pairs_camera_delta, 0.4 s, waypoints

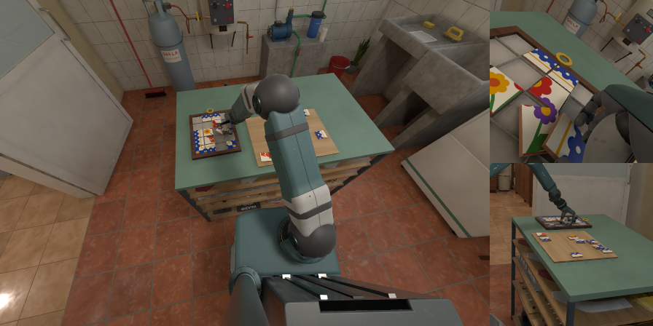R -94 -195 923, -13 52 85, -23 -84 49, 29, tips 16 17 108, 16 77 108, 6 43 71. Base. Camera 723, 0 -50 -87

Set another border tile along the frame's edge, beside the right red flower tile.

position x=-1 y=+2 z=+0 rotation rx=-0.5 ry=-0.3 rz=+1.0 grip=-15 thumb thumb_x=+1 thumb_y=+5 thumb_z=-2 index index_x=+1 index_y=-6 index_z=-2 middle middle_x=+0 middle_y=+1 middle_z=-3 | base forward=+0 left=+0 turn_left=+0.0
